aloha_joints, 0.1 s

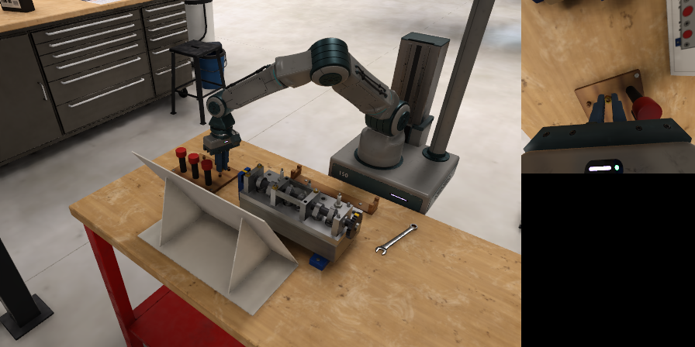R joints 7 48 -53 98 49 56 22, 460 -366 59, 6 -1 -100, 98 -19 6, 12. Torso joints 503. Base. Camera 1190 402 783, -63 -52 -58, -64 77 0
[0.130, 0.841, -0.921, 1.715, 0.850, 0.975, 0.381, 0.11, 0.503, 0.000, 0.000, 0.000]

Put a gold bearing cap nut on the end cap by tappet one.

[0.083, 0.775, -0.992, 1.681, 0.773, 1.072, 0.411, 0.00, 0.503, 0.000, 0.000, 0.000]
